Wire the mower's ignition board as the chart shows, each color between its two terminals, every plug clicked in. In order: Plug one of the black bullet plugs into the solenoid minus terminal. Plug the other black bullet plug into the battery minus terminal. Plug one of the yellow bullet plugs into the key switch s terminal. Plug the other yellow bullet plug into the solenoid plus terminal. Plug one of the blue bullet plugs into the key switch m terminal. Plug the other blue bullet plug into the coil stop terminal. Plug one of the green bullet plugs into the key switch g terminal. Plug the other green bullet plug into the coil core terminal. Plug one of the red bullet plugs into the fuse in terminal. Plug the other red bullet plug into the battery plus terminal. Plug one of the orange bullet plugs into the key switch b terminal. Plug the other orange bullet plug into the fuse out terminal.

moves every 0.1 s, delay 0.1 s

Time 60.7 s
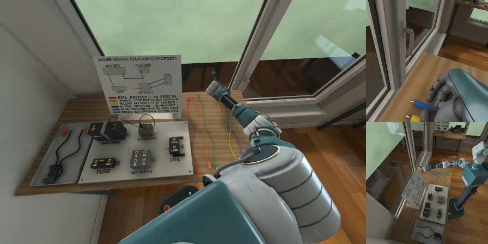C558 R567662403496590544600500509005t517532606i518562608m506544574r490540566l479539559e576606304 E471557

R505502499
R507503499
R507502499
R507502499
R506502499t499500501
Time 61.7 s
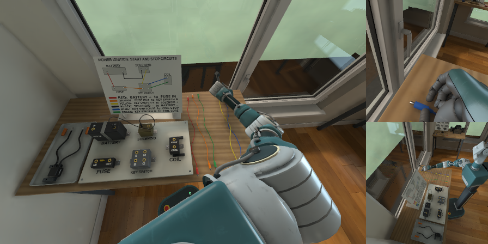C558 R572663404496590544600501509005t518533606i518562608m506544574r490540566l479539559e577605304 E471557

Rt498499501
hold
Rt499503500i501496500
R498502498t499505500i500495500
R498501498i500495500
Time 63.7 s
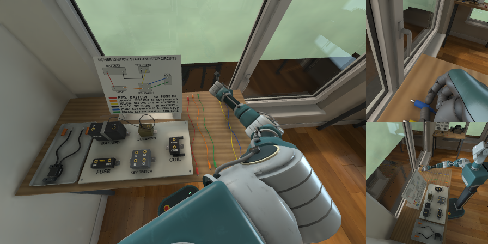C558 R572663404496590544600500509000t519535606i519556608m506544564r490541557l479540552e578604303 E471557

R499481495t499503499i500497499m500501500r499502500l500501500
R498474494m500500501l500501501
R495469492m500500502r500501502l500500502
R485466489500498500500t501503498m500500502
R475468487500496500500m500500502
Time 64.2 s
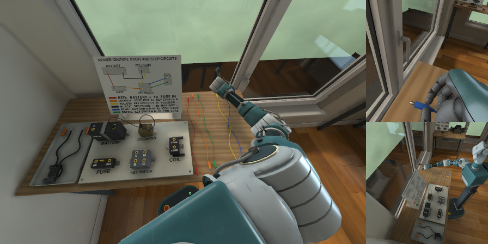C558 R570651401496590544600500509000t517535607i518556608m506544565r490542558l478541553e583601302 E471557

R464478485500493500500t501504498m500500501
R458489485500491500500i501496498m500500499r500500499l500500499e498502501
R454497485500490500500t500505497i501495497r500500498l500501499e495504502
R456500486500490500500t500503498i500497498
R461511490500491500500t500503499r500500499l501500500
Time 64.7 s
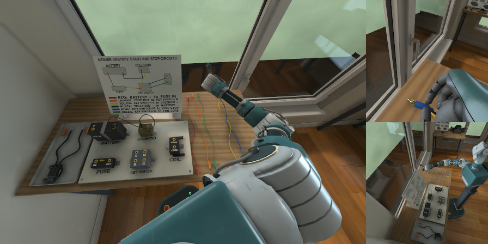C558 R550643394490590543597500523000t518535606i519556608m506544565r490542558l478541552e582602303 E471557

R470522495500493500500m500500501r500500501l501499501
R488529502500496500500
R505531506m500500502r500500502
R511529506t501503498l500500501
R509524503t501504498i501497498
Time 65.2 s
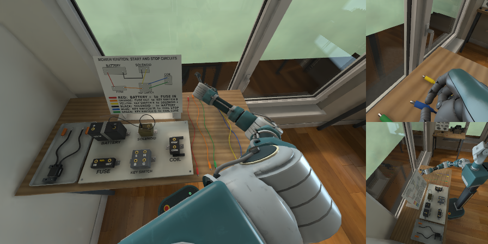C558 R543656394487590542595500531000t518535607i518556608m506544566r490542559l479540553e577607301 E471557

R504517501t501505498i501496498m500500499r500500499l500501499
R502511500t501504498m500500498r500500498
R501505499t500503499i500497499m500500499r500500499
Rl500499500
Rm500500501r500500501l500499501
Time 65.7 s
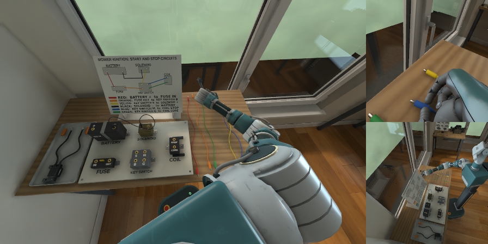C558 R544663395486590542595500531000t519535606i519556608m507544565r490542558l478541552e576609300 E471557

hold
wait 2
R500499499
R500498500
hold
hold
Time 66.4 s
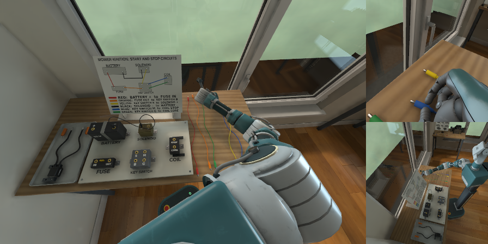C558 R545663396486590542595500531000t518535607i518556608m507544566r490542559l478540553e576609301 E471557

hold
Rt500501499i500499499
R500498499t501500500i500499500
R500497499t500499500i500501500
R500496499t500498500i500502500
R500491497t500497500i500503500e505494502
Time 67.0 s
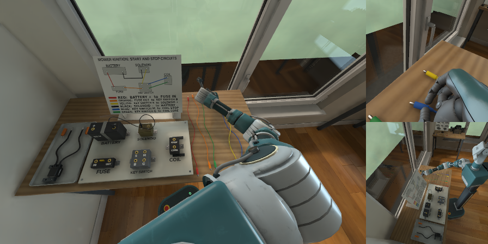C558 R545662396486590542595500531001t519534606i518557608m507544566r490542559l478540553e576609301 E471557

R501484496t499494501i499508499m500499503r500499503l501499502
R506478494500501500500t499496500m500500505r500498503l501499504
R511477493500503500500i499504500m500500506r500498504
R520482494500507500500i500501500m500500505r500499503l500500504
R528490496500512500500l500500502
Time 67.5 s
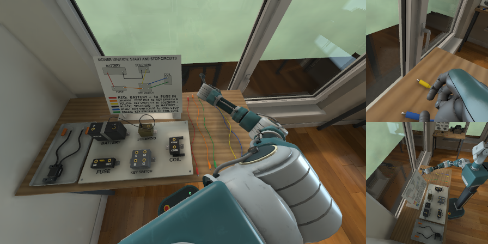C558 R550653394488590543596500527010t518529606i517565608m507544572r490540563l479539558e581604301 E471557

R529496497500513500500r500500502l500500502
R525498497500512500500m500500501r500500502
R519498497500509500500
R514499498500507500500
R508499498
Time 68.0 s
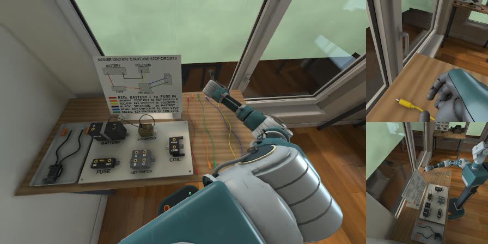C558 R562652393496590544600500508010t518529606i518565608m507543574r490540566l479539560e583604300 E471557

hold
hold
hold
R499503506t500501500i500499500
R499507512t500504499i500497499m500500499r500501499l500500499
R498511517500499500500t500501500i500499500m499500500r500501500l501500500e487501511
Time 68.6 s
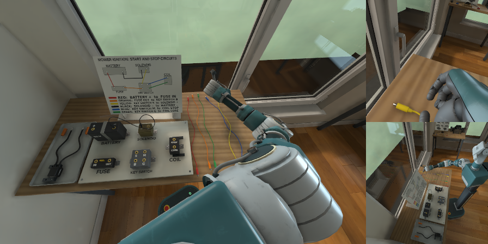C558 R562653395497590544600500507009t518530606i518564608m507543574r490540566l479539560e581604301 E471557

R498512517t500503499i500498499m500500499r500500499l500500499
R499513515500499500500t500500501i500499500m500500501r500500501l500500501
R499513510t500500499
R499512505t500502499i500496499m500500499r500500499l500500499
R500510502t500500499i500499500m500501500r499500500l501500500
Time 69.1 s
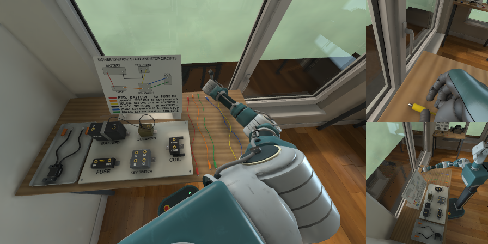C558 R562660402496590543600500509006t518532606i518562607m506543574r490540566l479539560e575606305 E471557

R499509499t500503499i500498499m500500499r500500499l500500499
R500508498t500499501i500501501m500500501r500500501l500500501
Ri500501501
R500501499
hold
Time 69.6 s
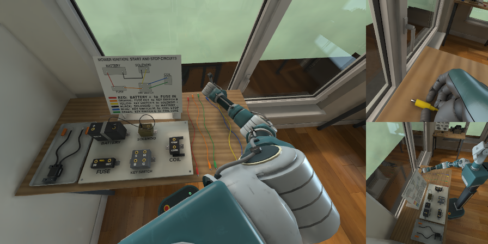C558 R562664403496590543600500509005t518532606i518561608m506543574r490540566l478539560e573607305 E471557

hold
R500500498
R500502498
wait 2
Rt500502500i500497500
Rt500505500i500495500
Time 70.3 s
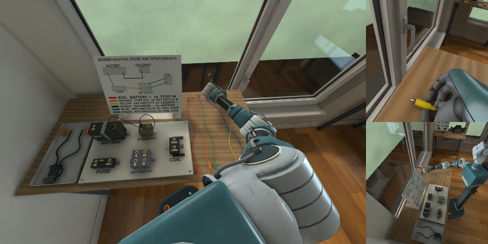C558 R562665403496590543600500509005t518532606i518561608m506543574r490540566l478539560e573607305 E471557

hold
Ri501495500
Rt500498500i500499500
Rt500501498i501497498m500500499r500500499l501500498
Rt500504497i501495497m500500497r500500497
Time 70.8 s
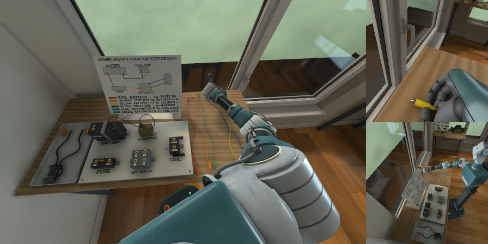C558 R562665403496590543600500509001t518535606i519557608m506543574r490540566l479539560e573607305 E471557

Rl501500497
Rt500506498i500495498m500500497r500500497
Rm500500497r500500497l500500497
Rt500505499m500500497r500500497
Rt501505498i501495498m500500497r500500497l500500498
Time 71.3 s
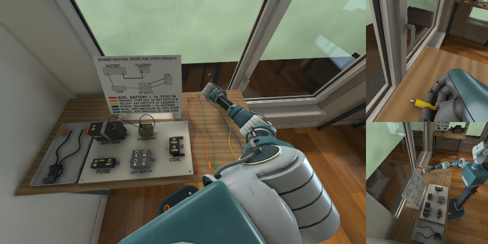C558 R562665403496590543600500509000t518536605i519556607m507543569r490540561l479539555e573607305 E471557

Rm500500497r500500497l500501498
R499499499m500500497l500501498
R499495499m500500497r500501498l500501498
R499490499t500504498r500501498l500501498
R500482499t500502499i500498499m500501498
R500477499500499499500t500501499m500501500r499502500
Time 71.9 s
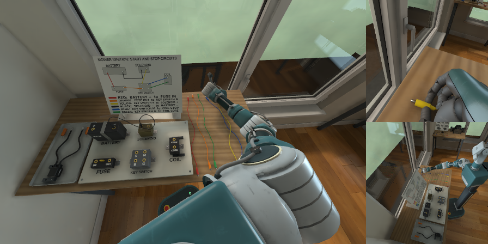C558 R562662402496590543600500509000t518536606i519556607m507543564r490541557l478541552e574606305 E471557

R500472501499494496500m500501501r499501501l500500501
R499468503498489492500t500502499m500500502r500501502
R498461503498485488500t500503499m500500502l501499502e516480505
R496456503497482486500
R494449503497479484500
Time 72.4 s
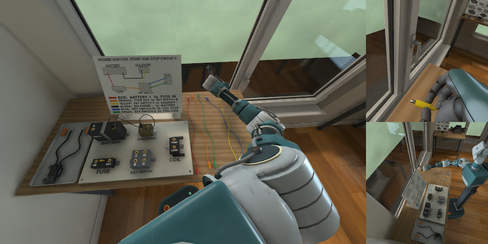C558 R562646404501591541596488526000t518535606i519556607m507544566r490542559l479541553e581598306 E471557

R492446503497478482500
R489443502497477481500
R486443501498476480500t501503499m500500501
R484446498498477480500e514473503
R482450495499478480500e513473503
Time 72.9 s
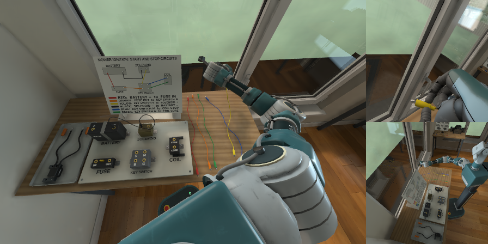C558 R557618406515591539569462562000t518535606i519557608m507544566r490542559l479540554e589585309 E471557

R477452491499477480500e511477501
R473454487499476479500e510482499
R469458483500476478500e508482500
R466464480500477479500
R462470475501477479500t500504499i500496499m500500499
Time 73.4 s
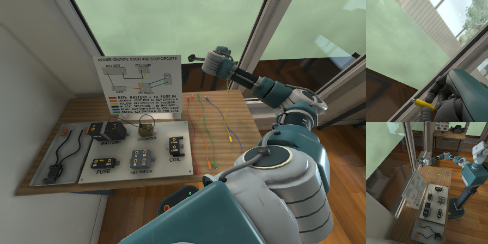C558 R544594401530583547520446582000t518535606i519557608m507544567r490542559l479540554e593575309 E471557

R458475470501477479500t500504498i501496498m500500498r499500499l500501499
R455482466501477481500
R453487464501477483500r500500498
R450493462502477484500t501505498i501496498m500500499r500501498l500500499
R446495461503477486500i501495498m500501498e491506507
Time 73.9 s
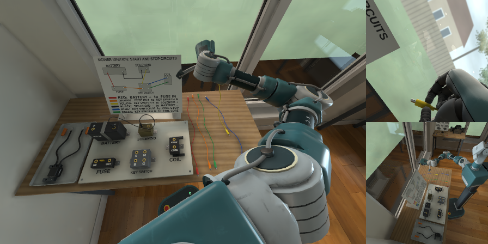C558 R522583386534570563466447578000t518536606i519556607m507544565r490542558l478541553e591575311 E471557

R443498462503477489500t501506497l500501499e487509509
R443500464503478491500e482511511
R442502465503479492500i500494497r500500499
R441503466504479493500i500495497
R440505465506480493500t500503499i500497499
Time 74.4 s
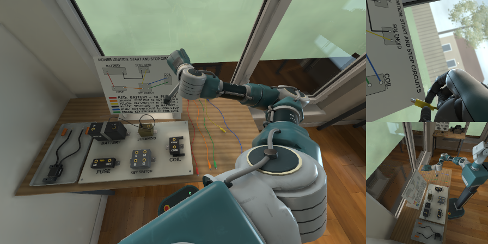C558 R491583368518561577430453554000t518536606i519556608m507545563r490543556l478542551e579582318 E471557

R441508463506480493500m500499501r500500501l501499501e467518511
R444510460506481493500m500499502r500499502e467516509
R449513458507482493500m500499503l501499502e469516506
R454520455507483492500e470519502
R459526452506483491500r500500501e472520499
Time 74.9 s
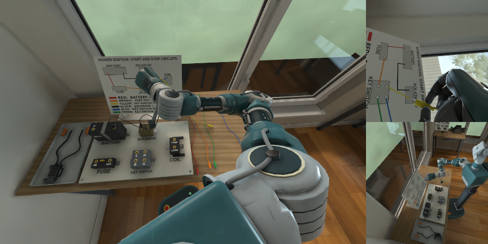C558 R462588349498550587411459521000t518536606i518556608m507544565r490542558l479541553e561593322 E471557

R465531449505484491500e476520496
R472535447504485491500e480520493
R479539445504485490500m500500501e485520490
R484542445504485489500e489520488
R489543447504485489500e492518488
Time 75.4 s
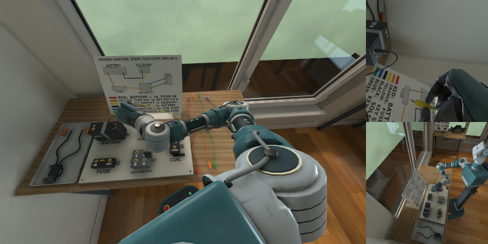C558 R446606322481544588403475492000t518536606i518556608m507544566r490542559l479541553e551604318 E471557

R492543451504487490500e494516489
R496541461505489490500e497514489
R497537470506490490500e499510490
R499531480507493492500e500507494
R499523487506495494500
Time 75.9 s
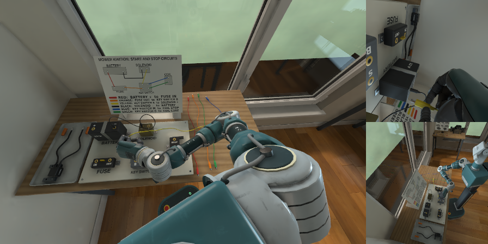C558 R443626302470540587405495470000t518536606i518556608m507544567r490542559l479541553e548611313 E471557

R500513494
R500504498501499499500
hold
hold
hold
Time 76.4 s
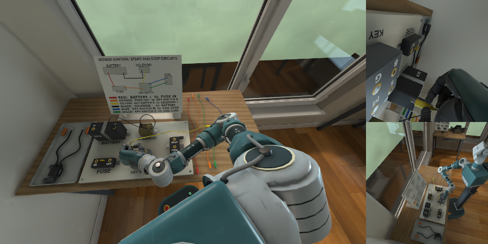C558 R443631300469537587406500467000t518536606i518556608m507544567r490542559l479541553e548611312 E471557

hold
hold
hold
hold
hold
